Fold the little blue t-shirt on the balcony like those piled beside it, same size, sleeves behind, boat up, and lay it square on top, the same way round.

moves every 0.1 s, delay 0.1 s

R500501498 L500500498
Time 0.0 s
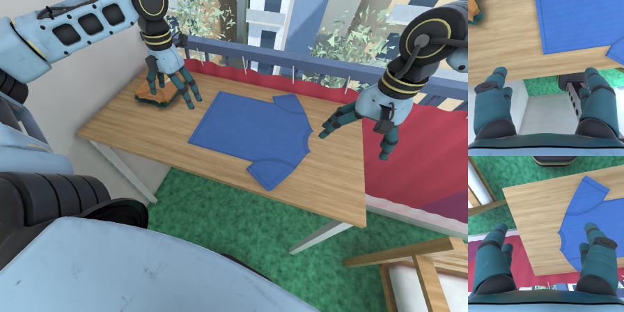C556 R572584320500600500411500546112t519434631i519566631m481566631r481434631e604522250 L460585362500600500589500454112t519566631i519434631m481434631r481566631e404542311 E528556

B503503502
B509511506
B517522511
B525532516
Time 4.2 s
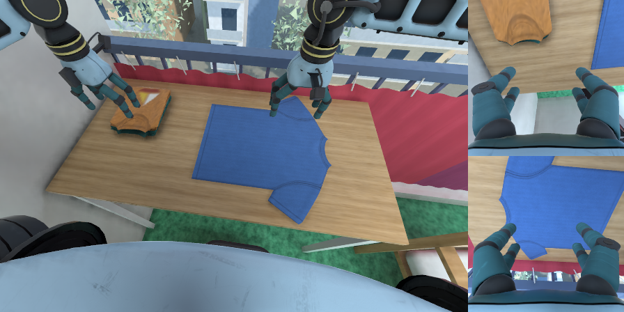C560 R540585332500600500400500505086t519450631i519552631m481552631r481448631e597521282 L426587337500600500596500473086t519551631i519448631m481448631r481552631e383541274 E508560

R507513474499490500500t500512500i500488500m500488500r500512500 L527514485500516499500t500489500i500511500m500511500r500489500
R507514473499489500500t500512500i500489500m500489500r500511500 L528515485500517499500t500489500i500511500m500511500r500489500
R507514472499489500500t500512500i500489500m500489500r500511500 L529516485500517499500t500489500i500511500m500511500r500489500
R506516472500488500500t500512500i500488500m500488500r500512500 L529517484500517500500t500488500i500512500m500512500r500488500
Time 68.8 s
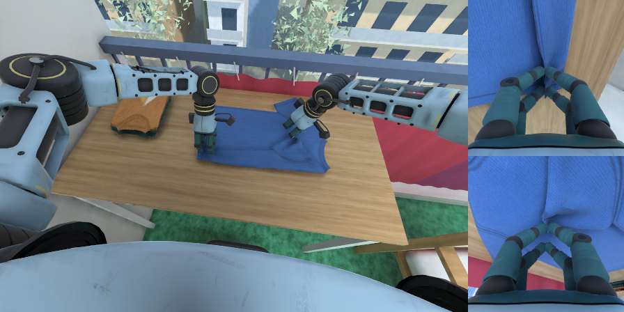C560 R553633354485597521417500444000t518495632i519509633m481503633r481494632e603551284 L479634335495593464488464408000t518506632i519491633m481492633r481506632e425555311 E508560

R499501503 L500501504499500500500
hold
hold
hold
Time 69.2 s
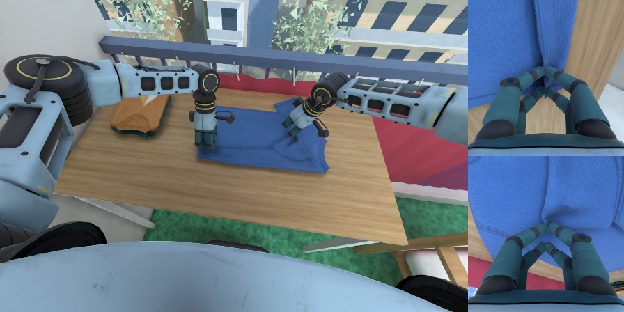C560 R553633355485597521417500444000t518495632i519509633m481503633r481494632e602551285 L479634337495593463488462408000t518506632i519491633m481492633r481506632e427556311 E508560

hold
Rt501528482i500460471m500463470r500537471 Lt500472482i500540471m500539471r500464473
Rt501516489i500473482m500476482r500524483 Lt500484490i500527483m500526483r500476485
R499500499t500497496i500496494m500501495r500501495 L500500499501500500500t500503497i500504495m500503495r500499496
Rt500486499i500510498m500516499r500487499 Lt500514499i500490498m500489498r500513499
R499499500t500485500i500512499r500486500 L500498499501500500500t500515500i500488499m500487499r500515500
R499498500t500487501i500513501m500513501 L499497500501500500500t500513501i500487501m500487500r500515501
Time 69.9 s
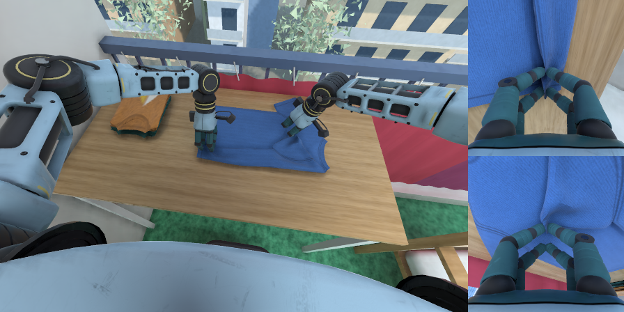C560 R553633355485597521417500444004t518490630i519510630m481508630r481492630e602551285 L479634337495593463488463408003t518510630i519491630m481490631r481509630e426555311 E508560

R499497501t500496500i500506500 L500496500502500500500t500504500i500494500m500494500r500507500
R498496501i500502500 L500496500m500499500r500501500
R498495501501500500500 L500495500
R498495501i500499500 L499494501502500499500t500499500i500501500
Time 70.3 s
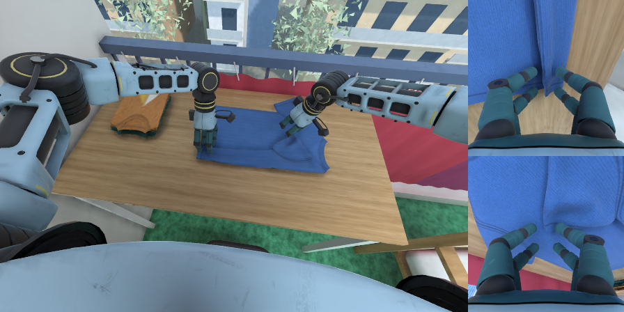C560 R553632355485597521417500444026t518479631i519521631m481520631r481480631e602551285 L479633337495594465488465407026t518521631i519479631m481479631r481521631e426554311 E508560

R499494502499497498500 L500492502505500499500
R498492503498494497500 L500490504508500499500e492486498
R498489504497492497500 L501488506510500499500
R497487504497491497500 L501487508510500498500
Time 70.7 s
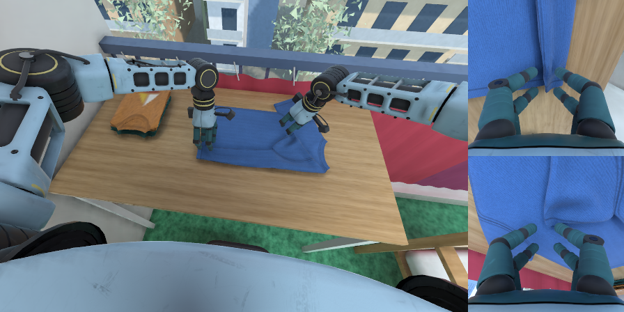C560 R552629356486597520419501441025t518479631i519520631m481520631r481480631e601550286 L479630338496595470488470406024t518520631i519480631m481480631r481520631e424552311 E508560

R497485505496491497500 L501485509510500498500
R497484505497492497500 L501485510510500499500
R497484506497493497500 L501484511509500499500
R498484505497494498500 L501485511508500499500
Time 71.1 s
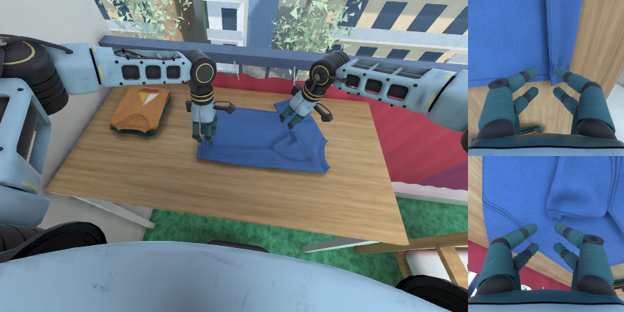C560 R551624358488598514426501433025t518479631i519520631m481520631r481480631e597548288 L479624342497598482487482402024t518520631i519480631m481480631r481520631e421547310 E508560

R498486505498494498500 L501486511507500499500
R498488503498495498500 L501488509506500499500
R499492502
L500497502502500500500
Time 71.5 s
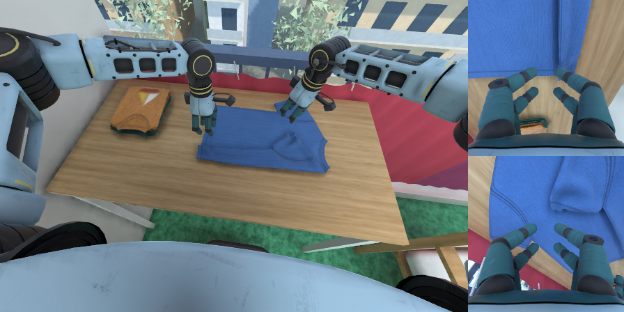C560 R550618360489599511431500427025t518479631i519520631m481520631r481480631e594547290 L480619346499600491487491401024t518520631i519480631m481480631r481520631e419544309 E508560

L500500499501500500500
hold
hold
B501500500
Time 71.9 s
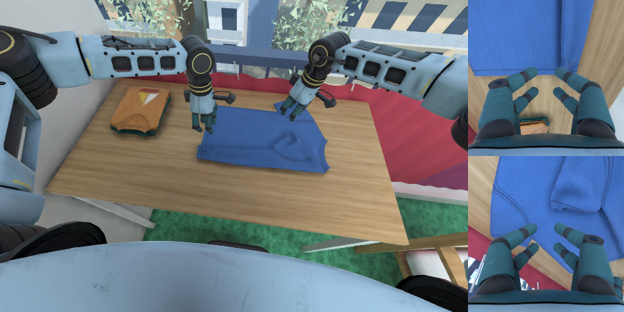C560 R550617361490599510432500427025t518479631i519520631m481520631r481480631e593546290 L480618347499600493487493401024t518520631i519480631m481480631r481520631e419544309 E508560

B507500500
B518500500
B530500500
B537500500
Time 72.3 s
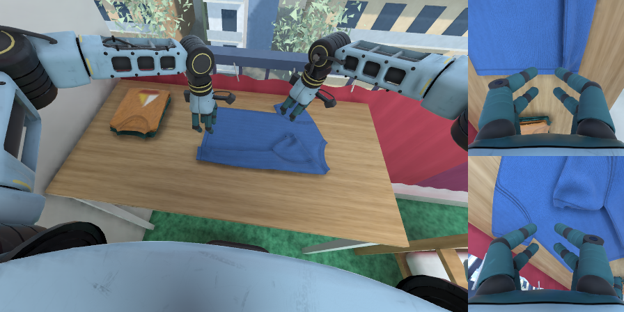C560 R551617362490599510432501427025t518479631i519520631m481520631r481480631e594547292 L480618348499600494487493401024t518520631i519480631m481480631r481520631e420544311 E508560

R500503502 B539500500
L500500499 B536500500
B527500500
B514500500
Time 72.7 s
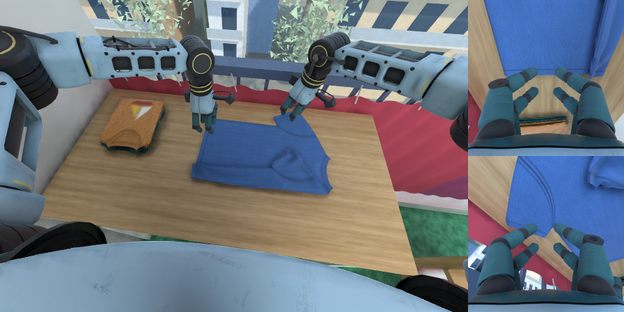C561 R550618360490599509432500427025t518479631i519520631m481520631r481480631e593546289 L480619346499600493487492401024t518520631i519480631m481480631r481520631e419544308 E508560

hold
hold
hold
hold
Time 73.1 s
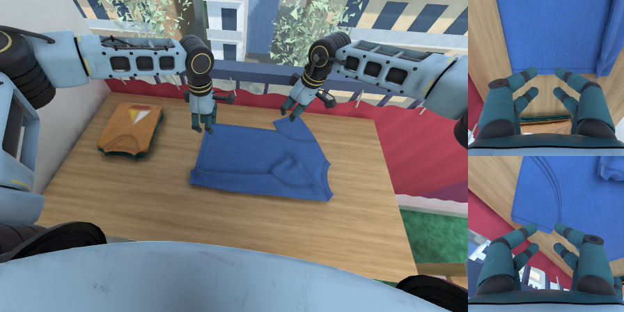C560 R550617360490599510432501427025t518479631i519520631m481520631r481480631e594546290 L480618347499600493487493401024t518520631i519480631m481480631r481520631e419544309 E508560

hold
hold
hold
R500500498m500499500r500501500 L500500498t500499500m500501500
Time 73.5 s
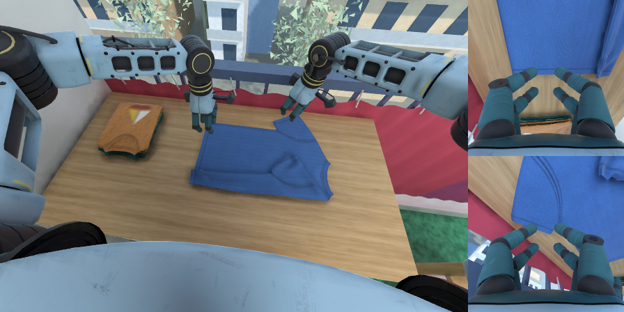C561 R550618361490599510432500427025t518479631i519520631m481520631r481480631e593546290 L480618347499600493487493401024t518520631i519480631m481480631r481520631e419544309 E508560

R501501500501502501500t500502500i500497500m500495499r500504499 L500501502t500498499i500503499m500504499r500497499
R503503502502504501500t500507498i500489497m500487496r500512496 L501502505501500500500t500493498i500510497m500510497r500490497
R504505503503506502500t500503499i500496499m500495498r500505498 L501502508t500498499i500503499m500503499r500497499
R505505503504508502500t500499501i500502501m500503501r500497501 L502502509502500500500t500495499i500508498m500508498r500492498
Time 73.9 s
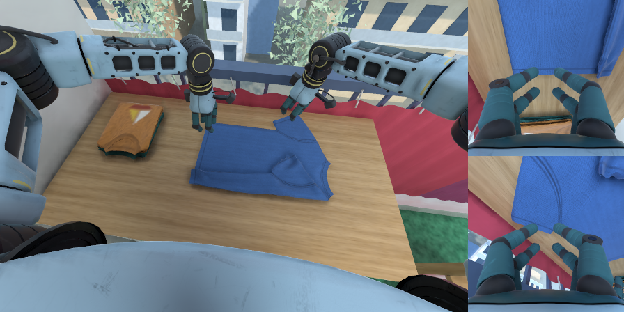C560 R551618361490599511430501428019t518482630i519517630m481516630r481484630e594547290 L480618348499600493487493401019t518518630i519483630m481483630r481517630e420544309 E508560

R506505504505509502500 L502502509t500503502i500495502m500495502r500505502
R506506504506509503500 L502503510502500499500r500505502
R506507505506510503500 L501504511502500499500t500504501
R507507505506511503500 L502506511503500500500
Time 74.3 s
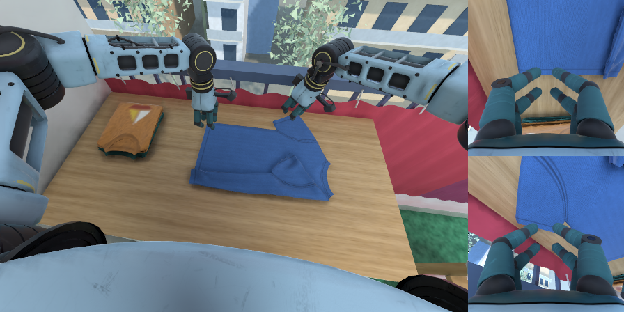C560 R552619363488598517423502436021t518481631i519518631m481518631r481482631e596547289 L480619351499600495487495401017t518517631i519484630m481484630r481516630e421545310 E508560

R506506506506511503500 L502507510
R507506506506511503500 L502507510503500500500
R507507506506511504500 L501507509
R507507506506512504500 L501507508503500499500
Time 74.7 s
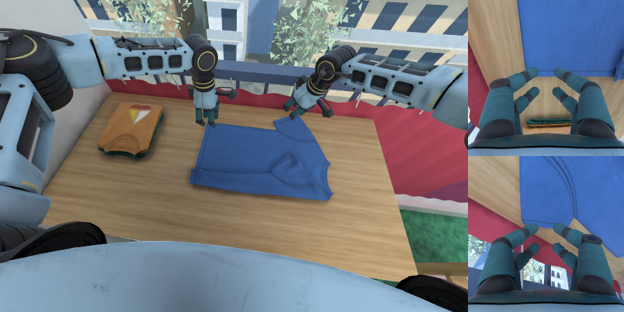C560 R555622366488596526415504447022t518481631i519518631m481518631r481481631e599548287 L481621356499600497487497401022t518519631i519481631m481481631r481519631e424546311 E508560

R507507506507512504500 L501508507
R507507506507512503500 L501509506
R507507506506511503500 L501510505
R506507506506511503500 L501510504
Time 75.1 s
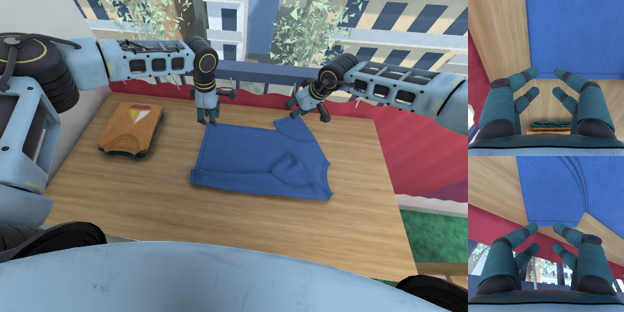C560 R557624369488593535408503460022t518481631i519518631m481518631r481481631e601549286 L482624359500600499487499401022t518519631i519481631m481481631r481519631e425548311 E508560

R506507506506511503500 L501511504
R506506505506510503500 L501511503
R506506504505509503500 L501511503
R505505504505508502500 L501510502
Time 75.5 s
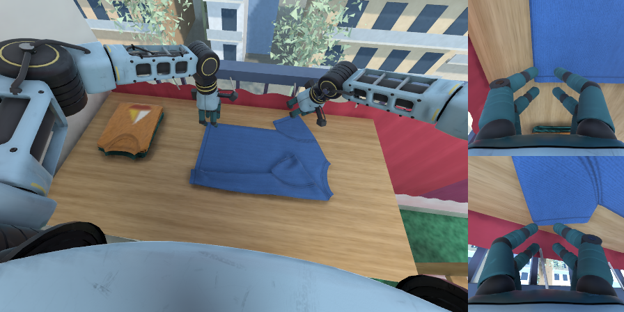C560 R560626371489590543404502473022t518481631i519518631m481518631r481481631e602550285 L482627361500600499487499401022t518519631i519481631m481481631r481519631e427550312 E508560

R504505503504508502500 L500510501
R503504503504507502500 L500509500
hold
L500503499
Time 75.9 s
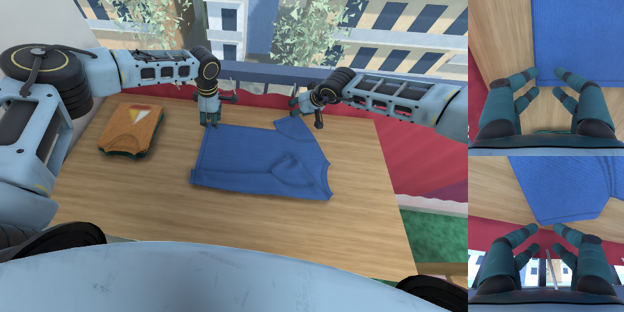C560 R561628373491587548402500482022t518481631i519518631m481518631r481481631e602551285 L482631361500600500487500401022t518519631i519481631m481481631r481519631e429552312 E508560

hold
hold
hold
R500502499 L499502499
R500504499 L499503499
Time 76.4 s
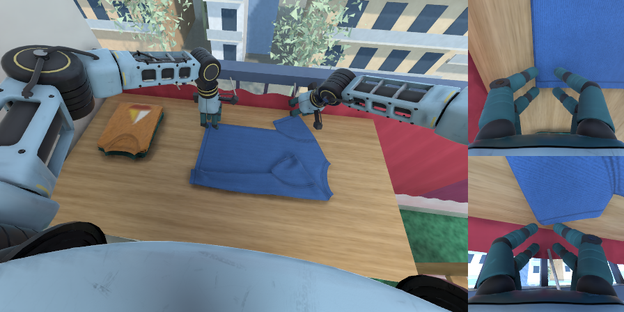C560 R562628373492586550401500484022t518481631i519518631m481518631r481481631e602552285 L482631361500600500487500401022t518519631i519481631m481481631r481519631e429552312 E508560

R500506500 L499504500
R500507500 L500505500
R500507500 L500506499
R500507500 L500506499
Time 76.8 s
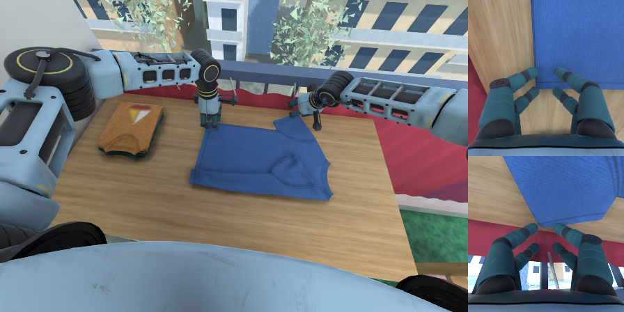C560 R562630374491587549401500484022t518481631i519518631m481518631r481481631e602553285 L482633362500600500487500401022t518519631i519481631m481481631r481519631e429553312 E508560

R500507500500500499500 L499506499501500500500e503499501
R500507499 L499505500
R500507499 L499505500
R500505499 L500504499
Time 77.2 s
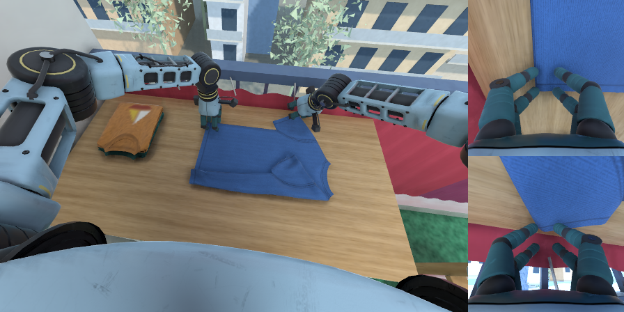C560 R562632374492587549401500484022t518481631i519518631m481518631r481481631e601554285 L482635362500600500487500401022t518519631i519481631m481481631r481519631e430553312 E508560

R500503500
hold
L500501499
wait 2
R499501499
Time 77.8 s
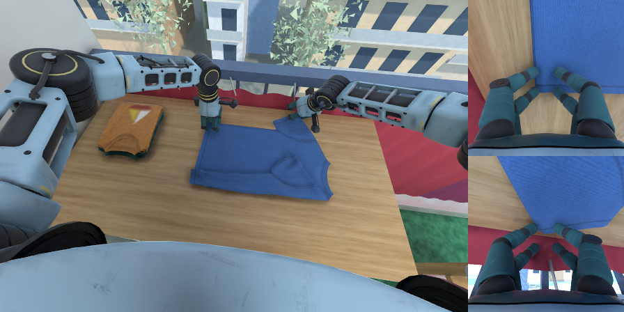C560 R562633374492587549401500484022t518481631i519518631m481518631r481481631e600555286 L482635362500600500487500401022t518519631i519481631m481481631r481519631e430554312 E508560

R499502499 L500502499
hold
R500503500 L500502499
Ri500501500 L500502499
L500503499
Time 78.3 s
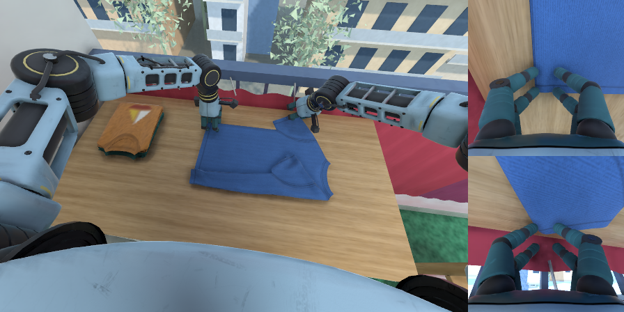C560 R562634375492587549401500484021t518481631i519518631m481518631r481481631e600555286 L482636362500600500487500401022t518519631i519481631m481481631r481519631e430554313 E508560

hold
hold
R500503500 Lr500501501
Ri500502501 Lt500500501
Rt501500500
Lr500502501
Rt501500499
Lt501501500
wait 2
Rt499500501
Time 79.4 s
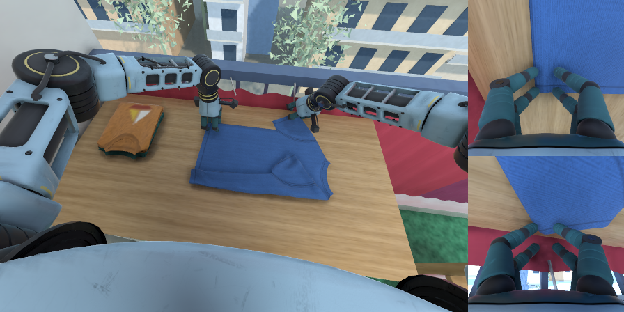C560 R562634375492587549401500484021t519481631i519518631m481518631r481481631e600555287 L482636362500600500487500401022t519519631i519481631m481481631r481519631e430554313 E508560

Ri500503501 Lt500501500
R500503499t499504501i500496501m500495500r500505500 L500503499t500495500i500505500m500505500r500495500
R498503499t500505500i500496500 L499503497
R497504499t500506500i500495500m500495500r500505500 L499503495i500505500m500505500r500495500
R497504500t500506500i500495500m500495500r500505500 L499503495t500495500i500505500m500505500r500495500
R497503499t500505500i500495500m500495500r500505500 L499503496t500495500i500505500m500505500r500496500
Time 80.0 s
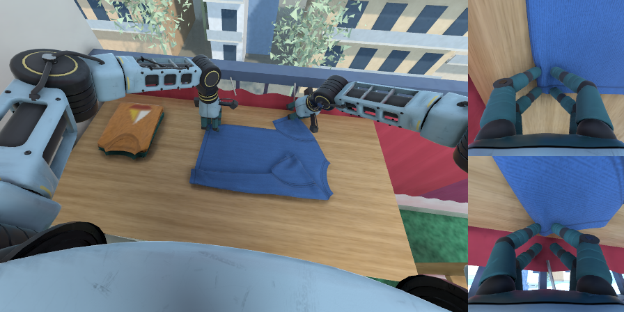C560 R561634375492587549401500484013t518486631i519515631m481514631r481486631e600555287 L482636361500600500487500401012t519514631i519486631m481486631r481514631e430554313 E508560

Rt500506500i500495500m500495500r500505500 L499502496t500496500i500505500m500506500r500496500
R498504499t500506500i500495500m500495500r500505500 L499503497t500495500i500505500m500506500r500496500
Rt500506500i500495500m500495500r500505500 L499503497t500495500i500505500m500506499r500496500
R499504499t501506500i500495500m500495500r500505500 Lt500495500i500505500m500506499r500496500
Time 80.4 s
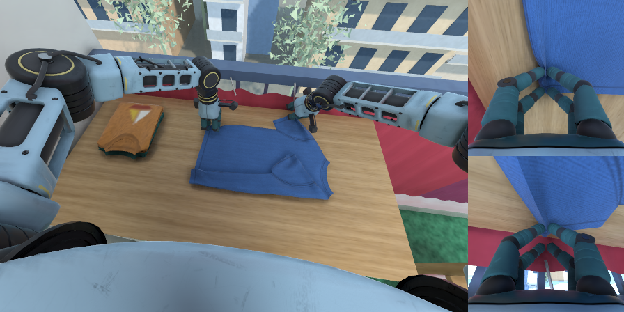C560 R560634375492587549401500484002t518492632i519510631m481508631r481492631e599555287 L482636360500600501487501401001t519508631i519491631m481491632r481509631e429554313 E508560

Rt501506499i500495500m500495500r500505500 Lt500494500i500505500m500507499r500496500
Rt501507499i500499500m500494500r500506500 Lt500498499i500504499r500495500
Rt501503498i500499499m500494499r500507499 Lt500499499i500502499m500508499r500494500
R499504500t501513494i500484493m500484492r500516492 Lt500492497i500510496m500510496r500492497
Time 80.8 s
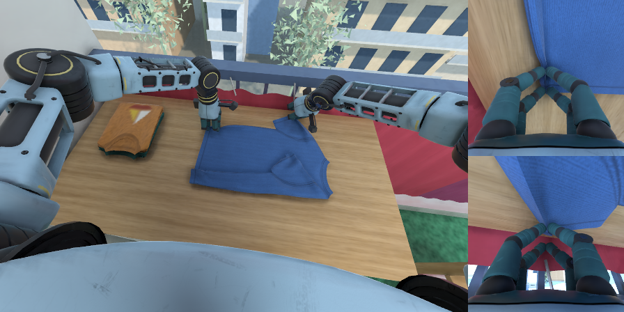C560 R560633375492587549401501484000t518494633i519510632m481506633r481493633e599555287 L482635360500600501487501401000t519507632i519491632m481492633r481509632e428554313 E508560

Rt501522487i500469482m500470480r500529480 Lt500482492i500524487m500524486r500478487
Rt500529481i500460471m500461468r500538469 L499503499t500474485i500535476m500536474r500466476
Rm500462469 Lt500472482i500539471m500539469r500463471
Lr500463472
Ri500461472
Lt500476484
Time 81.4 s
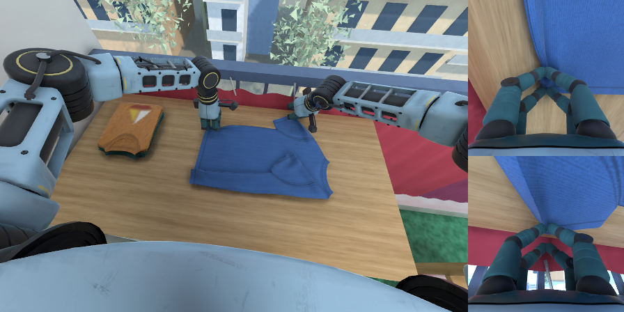C560 R560633375492587549401501484000t518494632i519509631m481505632r481495632e599555287 L482635360500600501487501401000t519503631i519494631m481493633r481508632e428554313 E508560

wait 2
R499499497500498500500 L499502499
R498495495499497500500 L499501498
R498490494499495500500 L498499497
R497488492499494501500t501524486i500467480m500468478r500531479 L498498497
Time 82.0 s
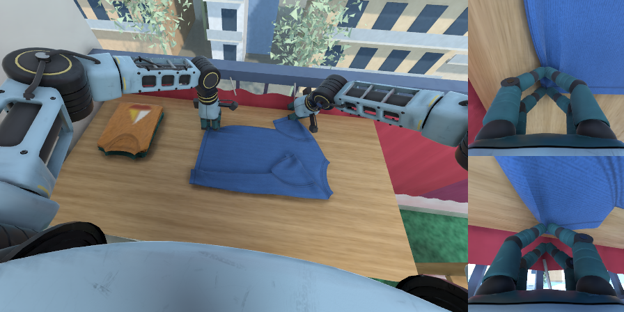C560 R560632373491587548402500481000t518494632i519509631m481505632r481495632e600554286 L482635359500600500487500401000t519503631i519494631m481493633r481508632e428553312 E508560

R497487491498492500500t501519490i500475487m500476485r500523486 L498497496
R497488490498492500500t501516492i500478490m500479488r500519489 L499496496500501499500
R498489490498491499500 L499496495
R498490490498491500500i500478489m500479488 L499496495501500499500
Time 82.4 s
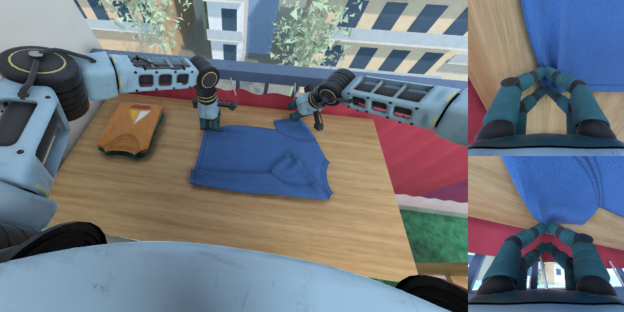C560 R559628371487588546404500472000t518494632i519509632m481505632r481495632e603552284 L481634358500600500486501401000t519503631i519494631m481493633r481508632e427553312 E508560

R498492489498491500500 L499496495502500500500
R498493490498491499500 L499497495503500500500
R498494490499492499500 L499497495
R498495491499492499500 L499498494502500500500
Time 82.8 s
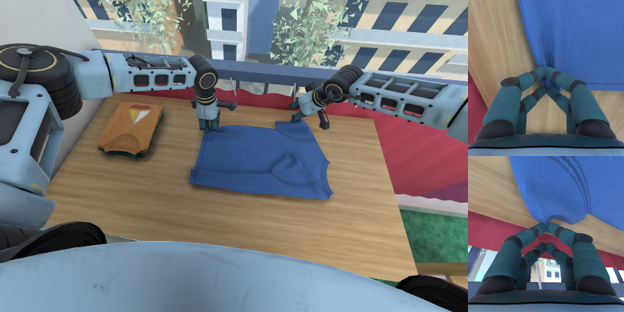C560 R558625367483589542408500462000t518494632i519509632m481505632r481495632e605551282 L481632357501600503486503401000t519503631i519494631m481493633r481508632e424551311 E508560

R498497492499493500500 L499498495
R499499493499494500500 L499499495501500500500
hold
hold
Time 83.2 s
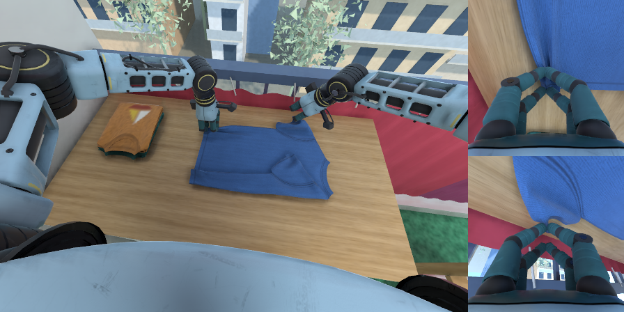C560 R557624365480590540411500455000t518494632i519509632m481505632r481495632e607550281 L481632356501600505486505401000t519503631i519494631m481493633r481508632e423550311 E508560

hold
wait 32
R499498496499497499500 L500500498501500500500
R498495493499494499500 L500499498
R498492491498492499500 L499498497502500499500
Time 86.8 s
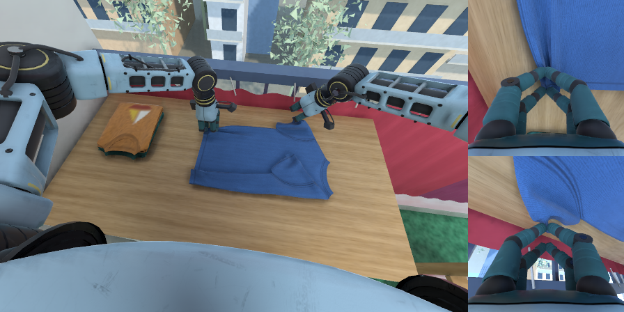C560 R557624364479590539412500453000t518494632i519509632m481505632r481495632e607550281 L481632355501600505486505401000t519503631i519494631m481493633r481508632e422550310 E508560

R497491490498491499500 L499498496
R497491490498490499500 L499498496
R497490490498489499500 L500498496501500500500
R498490489498488498500 L500498496502499500500
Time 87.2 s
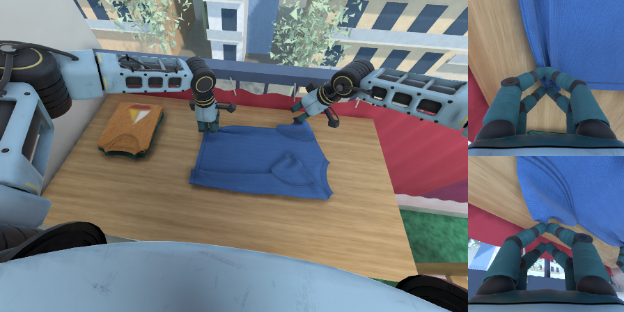C560 R557620361477591535417500444000t518494632i519509632m481505632r481495632e608549280 L481631354502600507486507401000t519503631i519494631m481493633r481508632e421550310 E508560

R497490488498487498500 L500498495
R497490486498486498500 L499498495502500500500
R496490486498486499500 L499498495502500500500
R497490486497486498500 L499498495
